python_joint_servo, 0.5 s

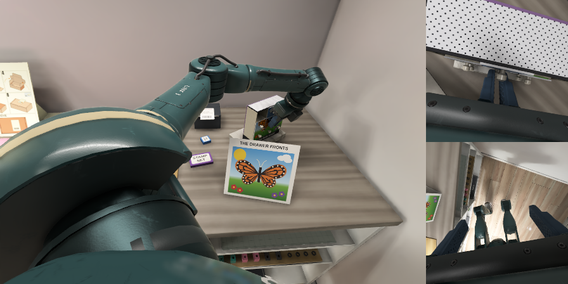R joints 127 31 -97 98 -57 98 -113, 403 -106 351, 0 0 -100, 0 -100 0, 110. L joints 90 42 -98 64 70 -92 113, 576 420 114, 0 43 -90, 100 0 0, 10. Torso joints 368. Base. Head 57 40. Camera 76 71 505, 42 64 -65, 84 -55 0
right.servo_j([2.213, 0.541, -1.691, 1.704, -0.998, 1.710, -1.969])
right.gripper.move(0.110)
left.servo_j([1.567, 0.740, -1.709, 1.123, 1.221, -1.612, 1.971])
left.gripper.move(0.010)
torso.move(0.368)
base.move(0.000, 0.000, 0.000)
head.move(0.988, 0.705)

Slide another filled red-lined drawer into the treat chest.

left.servo_j([1.566, 0.739, -1.708, 1.119, 1.221, -1.611, 1.967])
left.gripper.move(0.020)
head.move(0.987, 0.705)
